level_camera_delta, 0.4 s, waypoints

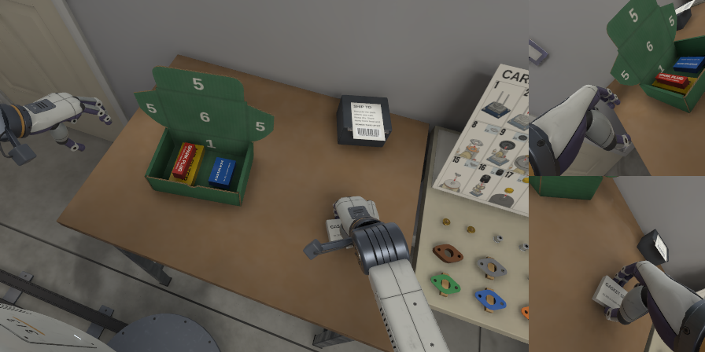R 190 693 258, 14 99 1, -9 0 100, 48, tips 15 14 124, 24 76 126, 7 77 125, -10 40 64, -21 39 58. L -367 579 433, 15 97 20, -57 25 -78, 63, tips 15 -8 124, 24 -86 126, 6 -86 126, -10 -41 66, -21 -39 59. Camera 1513, 1 87 49, 100 -1 0

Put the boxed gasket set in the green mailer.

R448457527500465500484t501512499i499492499m500495499r500500496l501500496 L500500500500500500499t500500500i500500500m500500500r500500500l500500500
